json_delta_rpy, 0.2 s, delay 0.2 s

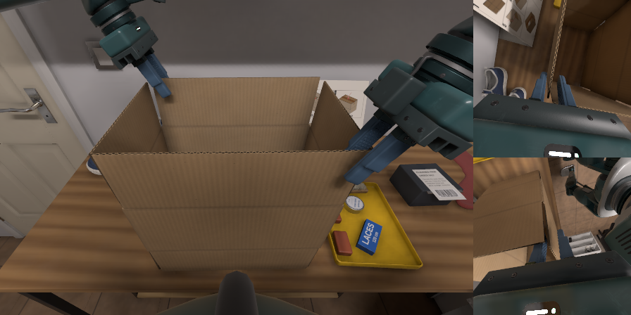R 315 -150 350, -3 42 -91, -100 1 4, 22. L 542 147 355, 1 -43 -90, -100 1 -1, 22. Base. Head 0 42. Camera 113 0 547, 74 0 -67, 0 -100 0

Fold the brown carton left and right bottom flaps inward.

{"right": {"position": {"x": 20.4, "y": -13.5, "z": 16.5}, "rotation": {"roll": 3.6, "pitch": -0.7, "yaw": 0.0}, "grip": 0.34}, "left": {"position": {"x": -20.5, "y": 15.0, "z": 16.1}, "rotation": {"roll": -3.0, "pitch": 0.1, "yaw": 0.0}, "grip": 0.34}}
